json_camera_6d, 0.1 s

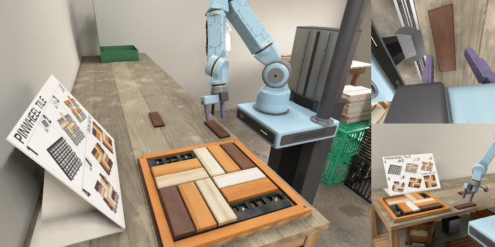R 147 -33 949, 12 98 14, -93 16 -32, 56. Base. Camera 1304, 0 -90 -44
{"arm": {"position": [0.147, -0.033, 0.949], "rotation": [0.337, 0.093, -0.937, -0.934, 0.156, -0.321], "gripper": 0.056}, "base": [0.000, 0.000, 0.000]}

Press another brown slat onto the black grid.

{"arm": {"position": [0.146, -0.023, 0.958], "rotation": [0.338, 0.099, -0.936, -0.934, 0.156, -0.321], "gripper": 0.056}, "base": [0.000, 0.000, 0.000]}
